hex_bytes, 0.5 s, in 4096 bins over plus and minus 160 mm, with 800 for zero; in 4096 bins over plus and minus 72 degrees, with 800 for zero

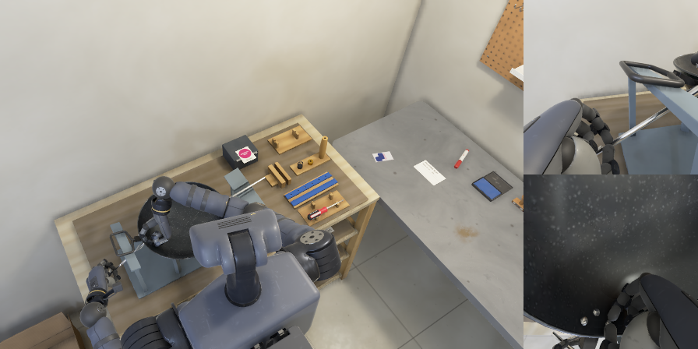R -369 1298 726, -70 49 -52, 63 77 -13, 0, tips 17 35 106, 19 54 107, 6 45 63, -10 43 56, -22 42 51. L -470 1372 661, 29 76 58, 63 31 -71, 0, tips 16 -42 105, 19 -56 107, 7 -45 63, -10 -43 56, -22 -41 51. Base. Camera 1478, 1 78 62, 100 -2 0

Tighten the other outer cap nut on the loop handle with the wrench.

800800800800800800FFB8008008008008008008008008008008008008008008008127C67F0A1F7E2853FE9800800800800800800800800800800800800800800800800800800
